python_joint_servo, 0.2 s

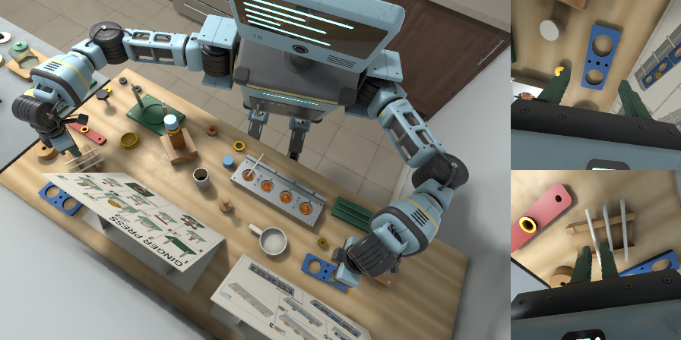R joints 123 89 -91 82 -91 92 -146, 406 -654 63, 0 -1 -100, 66 75 -1, 15. L joints 125 34 -89 77 93 -95 -61, 606 223 105, 0 0 -100, 97 -25 0, 76. Torso joints 369. Base. Camera 752 -49 888, -45 -1 -89, -19 98 8
right.servo_j([2.146, 1.554, -1.592, 1.427, -1.580, 1.607, -2.550])
right.gripper.move(0.015)
left.servo_j([2.180, 0.588, -1.554, 1.346, 1.625, -1.655, -1.061])
left.gripper.move(0.076)
torso.move(0.369)
base.move(0.000, 0.000, 0.000)

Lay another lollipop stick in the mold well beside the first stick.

right.servo_j([2.126, 1.552, -1.602, 1.420, -1.576, 1.577, -2.555])
